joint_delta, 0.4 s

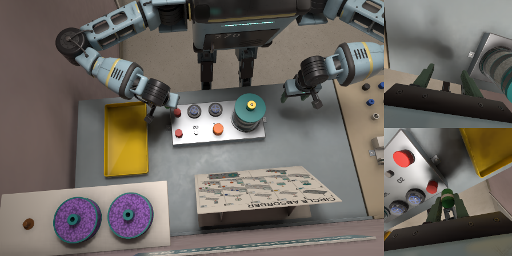R joints 104 73 -88 134 100 -91 80, 297 -292 115, -24 8 -97, -34 -94 0, 28. L joints 123 48 -105 137 -88 81 -90, 328 181 132, 0 0 -100, 4 -100 0, 65. Torso joints 456. Base. Camera 736 -205 1133, -31 0 -95, 7 100 -2

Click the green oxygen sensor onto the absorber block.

R524326513367523487545488 B500500500
